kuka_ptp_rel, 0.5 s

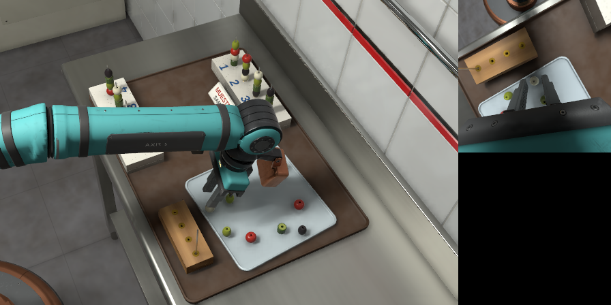R joints 29 10 91 0 101 0, 601 -298 62, -31 18 -93, 49 87 0, 28. Camera 109 -810 1132, 44 42 -79, 74 -67 5

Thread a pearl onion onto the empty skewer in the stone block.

PTP_REL {A1 0.04, A2 0.08, A3 0.01, A4 0.03, A5 -0.08, A6 0.09}
